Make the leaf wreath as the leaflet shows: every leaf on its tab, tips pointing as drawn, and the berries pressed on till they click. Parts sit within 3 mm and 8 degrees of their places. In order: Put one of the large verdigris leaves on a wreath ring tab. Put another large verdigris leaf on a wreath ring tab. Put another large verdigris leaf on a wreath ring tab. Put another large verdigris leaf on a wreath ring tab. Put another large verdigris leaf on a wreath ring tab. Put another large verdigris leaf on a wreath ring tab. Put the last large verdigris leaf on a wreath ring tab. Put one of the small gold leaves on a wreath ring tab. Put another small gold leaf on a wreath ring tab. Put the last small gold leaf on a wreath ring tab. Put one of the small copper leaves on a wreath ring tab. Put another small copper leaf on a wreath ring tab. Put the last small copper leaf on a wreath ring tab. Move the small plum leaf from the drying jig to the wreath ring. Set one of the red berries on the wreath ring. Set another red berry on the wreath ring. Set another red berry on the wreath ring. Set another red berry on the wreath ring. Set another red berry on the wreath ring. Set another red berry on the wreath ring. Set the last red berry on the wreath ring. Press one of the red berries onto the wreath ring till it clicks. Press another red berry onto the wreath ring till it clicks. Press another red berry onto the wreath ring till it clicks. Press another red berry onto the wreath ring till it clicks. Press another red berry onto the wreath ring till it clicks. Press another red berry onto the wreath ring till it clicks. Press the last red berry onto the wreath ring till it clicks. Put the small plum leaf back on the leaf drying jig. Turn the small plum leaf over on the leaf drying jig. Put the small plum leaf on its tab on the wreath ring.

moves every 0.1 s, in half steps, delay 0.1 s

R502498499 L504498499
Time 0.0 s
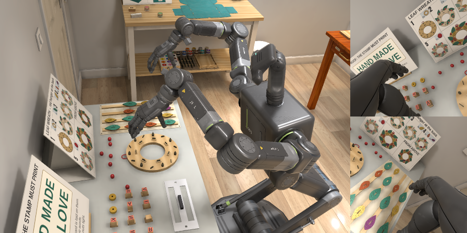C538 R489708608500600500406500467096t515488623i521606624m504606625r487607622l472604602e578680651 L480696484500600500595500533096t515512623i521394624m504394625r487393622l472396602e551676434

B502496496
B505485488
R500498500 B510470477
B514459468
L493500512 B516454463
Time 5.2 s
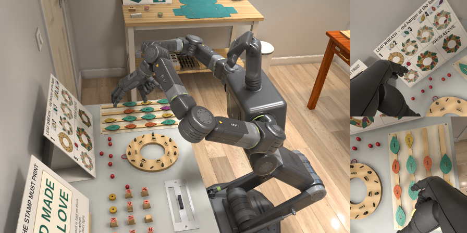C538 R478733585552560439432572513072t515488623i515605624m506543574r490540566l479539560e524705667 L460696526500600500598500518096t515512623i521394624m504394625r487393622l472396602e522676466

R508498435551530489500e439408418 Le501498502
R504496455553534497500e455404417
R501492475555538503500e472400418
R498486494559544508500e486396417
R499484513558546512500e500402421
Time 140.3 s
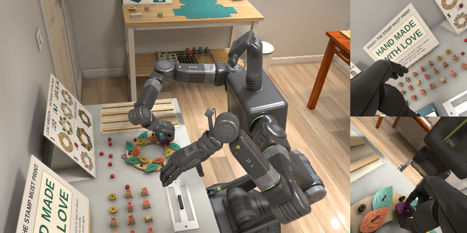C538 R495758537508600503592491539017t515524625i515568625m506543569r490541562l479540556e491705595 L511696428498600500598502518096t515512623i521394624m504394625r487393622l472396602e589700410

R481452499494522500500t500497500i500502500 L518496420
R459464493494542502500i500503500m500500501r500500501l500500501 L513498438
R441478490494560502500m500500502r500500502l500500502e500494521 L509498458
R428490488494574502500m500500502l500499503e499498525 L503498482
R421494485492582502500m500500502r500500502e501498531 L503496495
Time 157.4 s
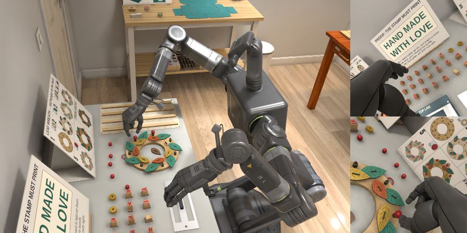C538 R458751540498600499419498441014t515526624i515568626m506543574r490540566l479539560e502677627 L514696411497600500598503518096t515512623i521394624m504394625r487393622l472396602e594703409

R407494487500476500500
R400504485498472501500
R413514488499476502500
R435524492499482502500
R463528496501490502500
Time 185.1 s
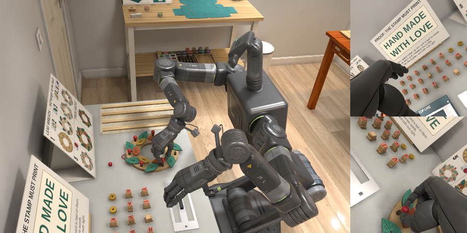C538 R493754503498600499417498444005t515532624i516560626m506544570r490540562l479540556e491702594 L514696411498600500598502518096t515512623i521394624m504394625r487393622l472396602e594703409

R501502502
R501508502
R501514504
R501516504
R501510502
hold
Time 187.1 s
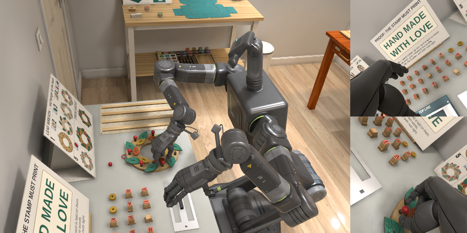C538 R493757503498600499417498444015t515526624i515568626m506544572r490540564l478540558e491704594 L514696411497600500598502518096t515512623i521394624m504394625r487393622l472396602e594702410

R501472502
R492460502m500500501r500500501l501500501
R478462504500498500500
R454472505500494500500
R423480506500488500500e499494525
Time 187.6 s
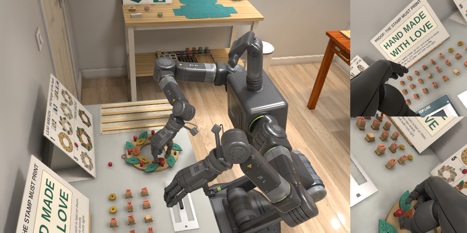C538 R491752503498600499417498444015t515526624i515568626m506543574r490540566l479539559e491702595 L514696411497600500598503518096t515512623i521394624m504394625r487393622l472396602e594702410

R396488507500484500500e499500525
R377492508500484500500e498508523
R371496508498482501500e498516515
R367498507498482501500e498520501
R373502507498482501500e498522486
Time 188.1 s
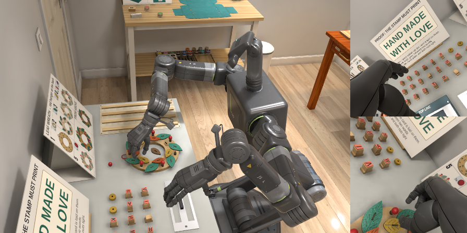C538 R466749504499600499425498434015t515526624i515568626m506543574r490540566l479539559e491702601 L514696411498600500598502518096t515512623i521394624m504394625r487393622l472396602e594703409

R385506506499484502500e499522473
R406516506499486502500e499524469
R435526504499490502500
R463530502
R485530500
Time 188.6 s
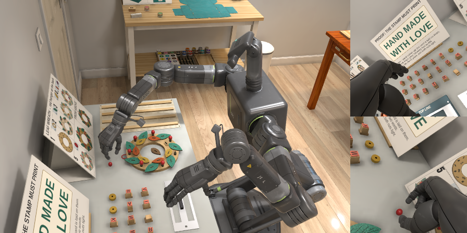C538 R440752505499600498434498425015t515526624i515568626m506543574r490540566l479539559e490708596 L514696411497600500598503518096t515512623i521394624m504394625r487393622l472396602e594703409

R498522501
R503512503500500500500
hold
hold
hold
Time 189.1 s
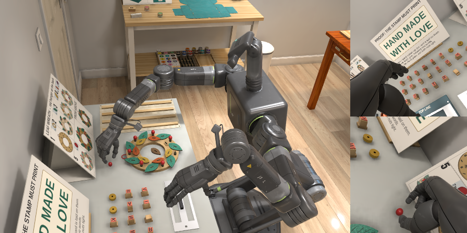C538 R438757505498600498434498425015t515526624i515568626m506543574r490540566l479539559e490711595 L514696411497600500598503518096t515512623i521394624m504394625r487393622l472396602e594703409

R500512500
R500528500
R502536499
R502528501
R502516501
hold
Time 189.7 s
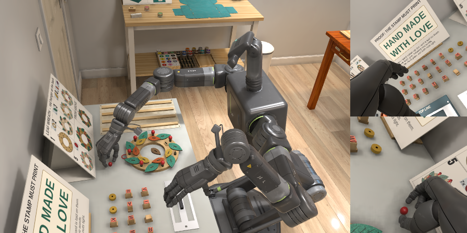C538 R438763505499600498434498425015t515526624i515568626m506543574r490540566l479539559e491714594 L514696411498600500598502518096t515512623i521394624m504394625r487393622l472396602e594703409

hold
hold
Rt500505500i500493499
hold
Ri500494500
Rt500504500i501496500
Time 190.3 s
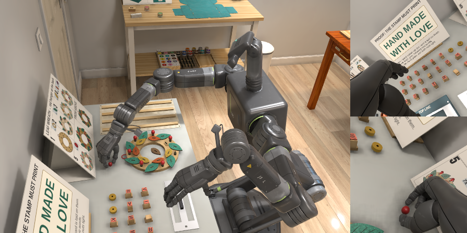C538 R438764505498600498434498425009t515529624i515563625m506543574r490540566l479539559e491715594 L514696411497600500598503518096t515512623i521394624m504394625r487393622l472396602e594703409

Ri501495500
Rt500501500
Rt500503499i500496499m500500499r500500499l500500499
Rm500500497r500500497l500500498
R501484504t500506499i500496499l500500497
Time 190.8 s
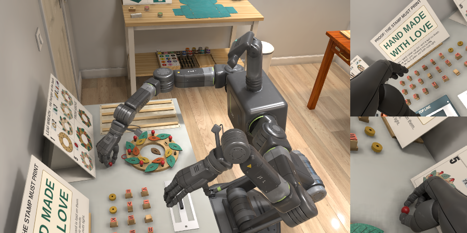C538 R438764505498600498434498425006t515531625i516560626m506544574r490540566l479539559e491715594 L514696411497600500598503518096t515512623i521394624m504394625r487393622l472396602e594703409

R501458504m500500497r500500497
R509436504500502500500e499462502
R525428507500508500500
R552442514500518500500
R579458521500528500500
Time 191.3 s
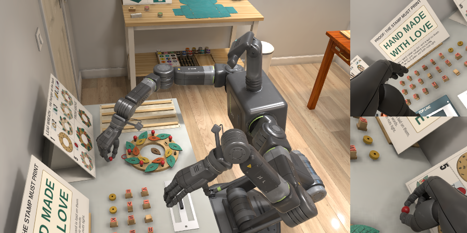C538 R440754505498600498433498426005t515532625i515560626m507544570r490540562l479539556e490709596 L514696411498600500598502518096t515512623i521394624m504394625r487393622l472396602e594703409

R608478527500536500500
R623490531500542500500e503472532
R634496532500546500500e504470513
R634498532501548498500e503472495
R639500533501548498500e502478477
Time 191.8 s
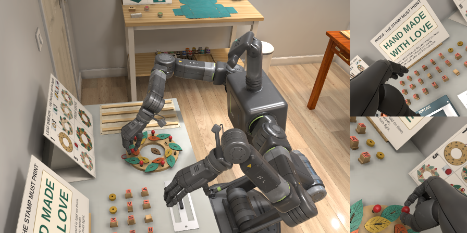C538 R465749511497600498414497449005t515532625i515560626m507544570r490540562l479539556e491701605 L514696411497600500598503518096t515512623i521394624m504394625r487393622l472396602e594703409

R639502533501548498500e501482460
R632500531502546499500e502488443
R621504530502542499500e506474436
R598510524501534498500e512456440
R570516517501524498500e515452450
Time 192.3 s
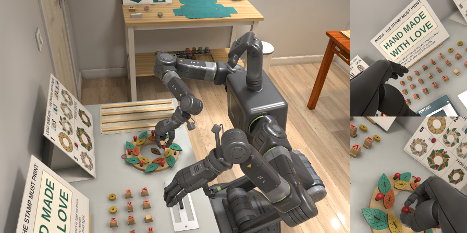C538 R497749519497600499401497486005t515532625i515560626m507544570r490540562l479539556e492696596 L514696411497600500598503518096t515512623i521394624m504394625r487393622l472396602e594703409

R541518511502514499500e512472461
R521520507t502504499i501495498m500500499r500501499l500501499e504494478
R507514504501502498500e501504489
R502508501501500498500e500502494
hold
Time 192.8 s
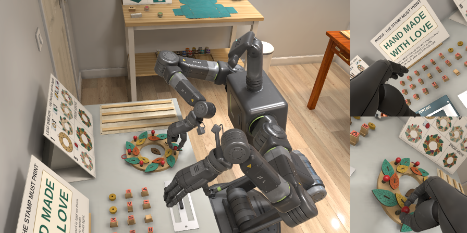C538 R506754521497600499400497498005t516532625i516559625m507544569r490541561l478540555e494690589 L514696411497600500598503518096t515512623i521394624m504394625r487393622l472396602e594703409

hold
hold
R501498502
R498502501t499505498
R498506501
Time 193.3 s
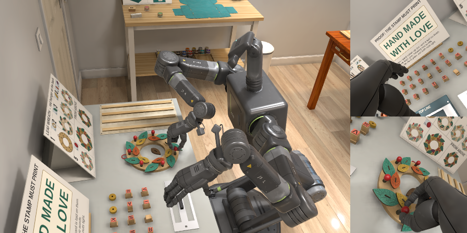C538 R506754521498600500400498498005t516531625i516559625m507544569r490541561l478540555e494690588 L514696411497600500598503518096t515512623i521394624m504394625r487393622l472396602e594703409

R501508502
R503510503
R503510503
R501506502
R501502502
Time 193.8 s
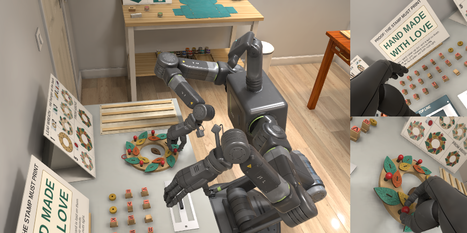C538 R506757521498600500400498498005t515532624i516560625m507544569r490541561l478540555e493692588 L514696411497600500598502518096t515512623i521394624m504394625r487393622l472396602e594703409

hold
hold
hold
Rt500502500i500498500
Rt500499500i500499500
Ri500501500
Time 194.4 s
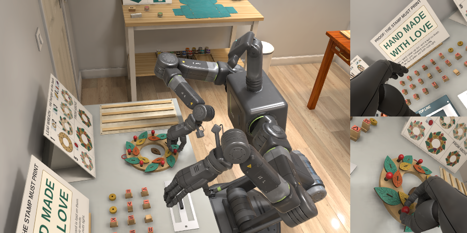C538 R506757521498600500400498498005t515531624i516560626m507544569r490541561l478540555e493692588 L514696411497600500598502518096t515512623i521394624m504394625r487393622l472396602e594703409

Rt500499500i500502500
Rt500498500i500503500
Rt500497500i500503500
Rt500497500i499505500m500500501r500500501l500500501
Rm500500502r500500502l500500502
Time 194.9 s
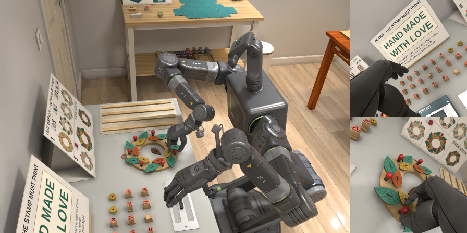C538 R506757521498600500400498498010t515528624i516563626m507544569r490541561l478540555e493692588 L514696411497600500598502518096t515512623i521394624m504394625r487393622l472396602e594703409

Rr500499503
Rm500500502r500499503l500500502
R502490501m500500502r500500502
R502478501m499500502r500500502
R503472503m499500502l501499501
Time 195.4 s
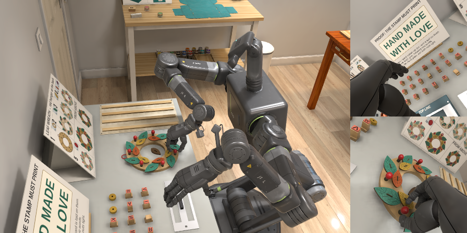C538 R506757521498600500400498498013t515527624i515567626m507544572r490540565l478540558e493692588 L514696411498600500598502518096t515512623i521394624m504394625r487393622l472396602e594703409

R504478505
R506488505m500500501
hold
hold
hold
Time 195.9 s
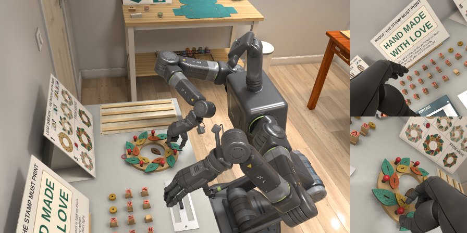C538 R507753521498600500400498498013t515527624i515567626m506543574r490540566l479539559e494690589 L514696411497600500598502518096t515512623i521394624m504394625r487393622l472396602e594703409

Rt500505500i500494500
hold
Ri501493499
Rt500504500i501493500
Rt500504500
Rt500504500i500495500
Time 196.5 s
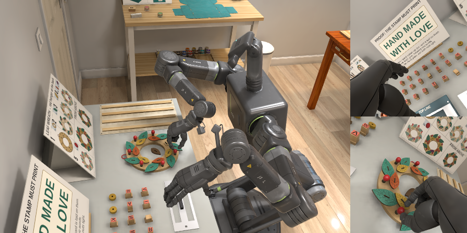C538 R507753521498600500400498498004t515532624i516559626m506544574r490540566l479539559e494690589 L514696411498600500598502518096t515512623i521394624m504394625r487393622l472396602e594703409

Rt500504500i501494499
Rt500504500
Rt500504500
Rt500504500
Rt500505500i500499500
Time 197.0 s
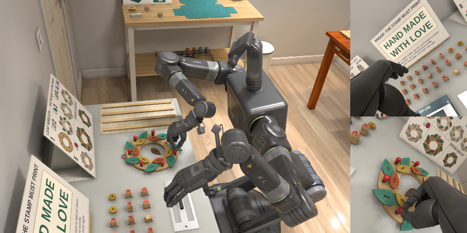C538 R507753521498600500400498498000t515538624i517552625m506544574r490540566l479539559e494690589 L514696411497600500598502518096t515512623i521394624m504394625r487393622l472396602e594703409

R502504501t500503499i500498499r500500499
R502508499t501505498i501494498m500500497r500500497l500500498
R502512499
R501510502m500500497r500500497l500500498
R501512504m500500497l500500498
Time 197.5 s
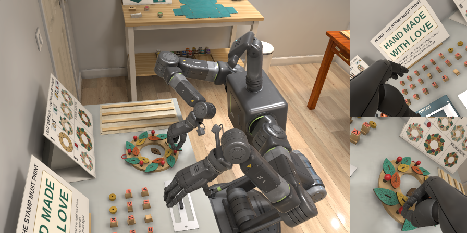C538 R507754521497600500400497498000t515540624i517551625m506544572r490540564l479540557e493691588 L514696411497600500598503518096t515512623i521394624m504394625r487393622l472396602e594703409

R503516503r500501498
R503518503m500500498
R503522503r500501498l500501499
R501498502500500500500
R503498503
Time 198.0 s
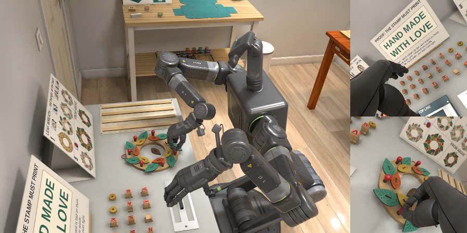C538 R506755521496600499400496498000t515540624i517551625m506544568r490541561l478540555e493692588 L515696411497600500598503518096t515512623i521394624m504394625r487393622l472396602e594703409

hold
hold
hold
hold
R503486503501500498500
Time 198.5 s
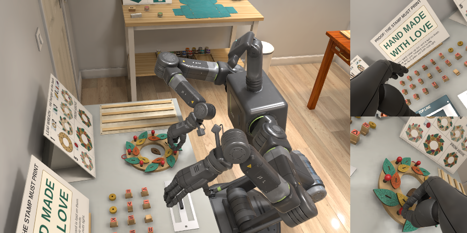C538 R506755521496600499400496498000t515540624i517551625m506544568r490541560l478541555e493692588 L514696411497600500598503518096t515512623i521394624m504394625r487393622l472396602e594703409

R502474501501498498500e507472502
R490474486500492500500e508470500
R474484466498484501500
R456494442500474500500
R444498427500468500500
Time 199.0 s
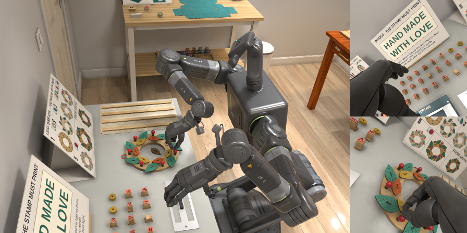C538 R503751517497600500400497491000t515540624i517551625m506544568r490541560l478541555e494688588 L515696411497600500598503518096t515512623i521394624m504394625r487393622l472396602e594703409

R448504430500470500500
R460508449498478501500
R480506473498486501500
R493502491
hold
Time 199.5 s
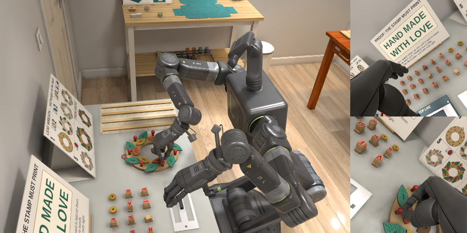C538 R494752503498600500404498472000t515540624i517551625m506544568r490541560l478541555e494691585 L514696411498600500598502518096t515512623i521394624m504394625r487393622l472396602e594703409

hold
Rt500504499i500496499
R501502504
R501506504
R501510504498500501500
R501510502e501500496
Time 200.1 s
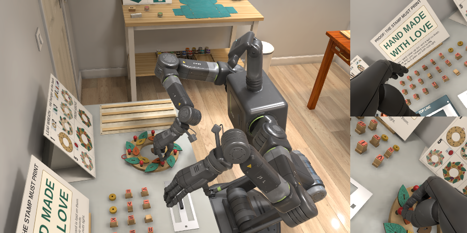C538 R494753503498600499404498472000t515540624i517551625m506544568r490541560l478541555e494692586 L514696411497600500598503518096t515512623i521394624m504394625r487393622l472396602e594703409

R502510501
R502510501
R503516503
R503520503t501506499i501496499
R503524503
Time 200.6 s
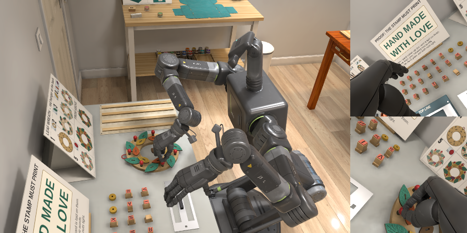C538 R493755503497600498404496472000t514539624i517551625m506544568r490541560l478541555e494692585 L515696411497600500598503518096t515512623i521394624m504394625r487393622l472396602e594703409

R503526503
R501498504502500499500
hold
R501500502t501507498i501495498
Rt501506498i500496499r500500501
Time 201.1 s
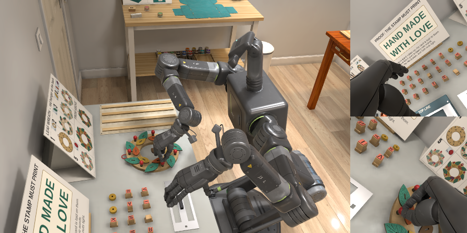C538 R493755503497600499404496472000t515540625i517551625m506544568r490541560l478541555e494692585 L514696411498600500598502518096t515512623i521394624m504394625r487393622l472396602e594703409

Rt501507498i500495499
hold
R503494503
R503480503t501505498i501497499m500500501l501499501
R493474504t501504499i500498500m500500502r500500502l501499502
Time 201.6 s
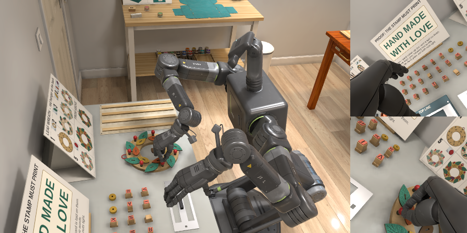C538 R493755503497600499404497472000t514540625i517550625m506544568r490541561l478541555e494692585 L514696411497600500598503518096t515512623i521394624m504394625r487393622l472396602e594703409

R471478502500500500500i500499500m500500503l500499502
R446490501t501508498i501496498r500499502l500500502
R416496499i501494498m501500500r499500500l500500499e496506516
R406500500m500500498r499500498e496510514
R416506499e496514507
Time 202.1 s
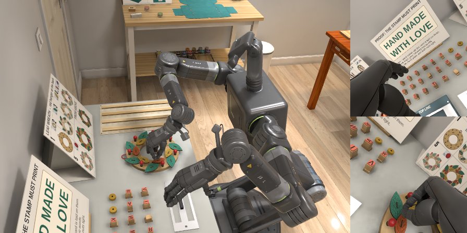C538 R484751503497600499404497472000t515541625i517552626m506544571r490541563l479540557e493692588 L514696411497600500598503518096t515512623i521394624m504394625r487393622l472396602e594703409

R448508500m500500498l500501499e496516501
R475504501i501494498r500501499e499504498
Re499504498
Rt501506498i501495498
Rt501505498
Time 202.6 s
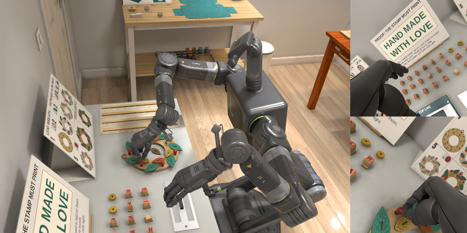C538 R471752503497600499404497472000t514541625i517552626m507544568r490541561l478541555e493693590 L514696411497600500598503518096t515512623i521394624m504394625r487393622l472396602e594703409

hold
R502502501
R502508501
R502512501499500498500i501496499
R502510501
